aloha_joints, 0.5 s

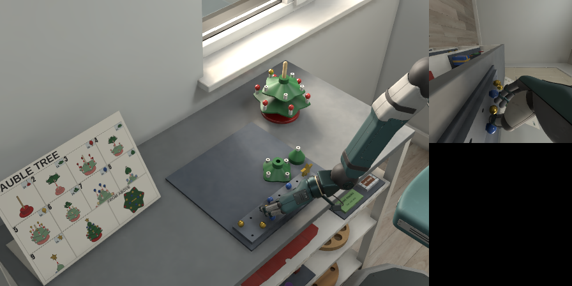R joints -50 27 134 -46 -52, 415 401 41, 72 14 -68, 0 98 20, 23, tips 15 28 124, 24 66 126, 7 66 125. Torso joints 585. Camera -146 1190 1195, 52 -52 -68, -71 -71 0
[-0.877, 0.472, 2.340, -0.808, -0.899, 0.24, 0.015, 0.028, 0.124, 0.024, 0.066, 0.126, 0.007, 0.066, 0.125, 0.585]

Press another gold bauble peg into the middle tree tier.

[-0.878, 0.490, 2.336, -0.818, -0.905, 0.25, 0.015, 0.027, 0.124, 0.024, 0.066, 0.126, 0.007, 0.067, 0.125, 0.585]
